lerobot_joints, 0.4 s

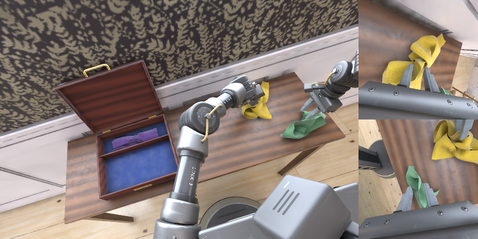R joints 128 63 -124 123 -70 22 65, 419 -364 141, 0 24 -97, 100 -9 -2, 30. L joints 98 -23 -120 52 -35 16 -1, 596 -240 58, 21 -48 -85, -7 -88 47, 28. Torso joints 608. Base. Camera 128 145 883, 51 -1 -86, -26 -95 -15
{"right_j1.pos": 128.2, "right_j2.pos": 63.0, "right_j3.pos": -123.7, "right_j4.pos": 122.8, "right_j5.pos": -69.7, "right_j6.pos": 21.9, "right_j7.pos": 65.1, "right_grip.pos": 27, "left_j1.pos": 97.9, "left_j2.pos": -22.8, "left_j3.pos": -120.3, "left_j4.pos": 52.2, "left_j5.pos": -35.0, "left_j6.pos": 16.0, "left_j7.pos": -0.8, "left_grip.pos": 25, "t1.pos": 608.3, "forward.pos": 0.0, "left.pos": 0.0, "turn_left.pos": 0.0}

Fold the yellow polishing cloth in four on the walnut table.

{"right_j1.pos": 128.1, "right_j2.pos": 63.0, "right_j3.pos": -123.7, "right_j4.pos": 122.7, "right_j5.pos": -69.7, "right_j6.pos": 21.9, "right_j7.pos": 65.1, "right_grip.pos": 27, "left_j1.pos": 97.3, "left_j2.pos": -23.1, "left_j3.pos": -120.6, "left_j4.pos": 52.0, "left_j5.pos": -34.5, "left_j6.pos": 14.3, "left_j7.pos": -0.7, "left_grip.pos": 25, "t1.pos": 608.3, "forward.pos": 0.0, "left.pos": 0.0, "turn_left.pos": 0.0}
